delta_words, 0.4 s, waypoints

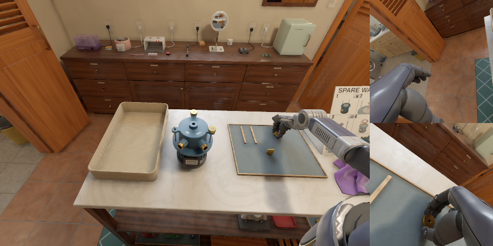R 455 617 556, 0 100 0, 13 0 99, 21, tips 15 26 125, 24 62 125, 7 63 125, -10 40 65, -22 39 59. L -493 332 181, 0 100 0, 53 0 -85, 96, tips 15 12 123, 21 -106 124, 4 -106 125, -13 -107 122, -28 -104 102. Base. Head -12 45. Camera 639, 0 70 71, 100 -1 0

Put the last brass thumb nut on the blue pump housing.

R up 9 close 17t501513496i499494498m499493498r500500495l502500496 L right 0 B500500500
